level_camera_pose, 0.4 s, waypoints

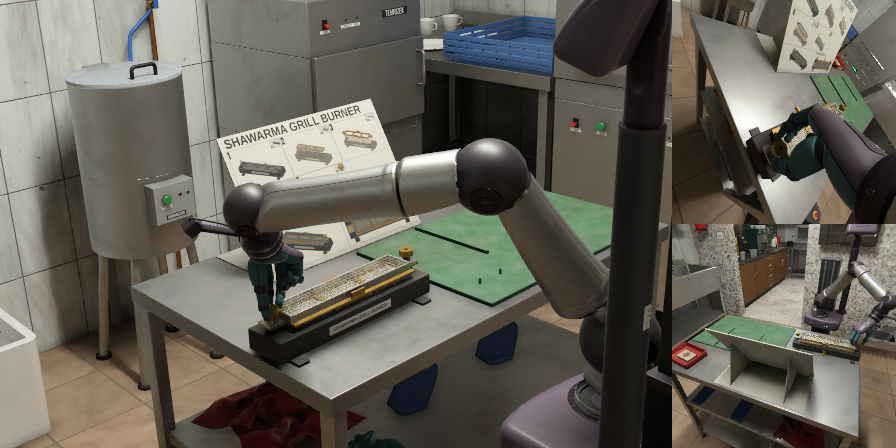R -137 659 1355, 0 100 -1, 19 1 98, 31, tips 15 23 124, 24 69 125, 7 70 125, -10 40 65, -22 40 58. Base. Camera 751, -2 36 93, 100 5 0
R466665589500600499519501598031t500500500i500500500m500500500r500500500l500500500 B500500500

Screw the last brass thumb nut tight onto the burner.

R466665588500600500426500567031l501500501
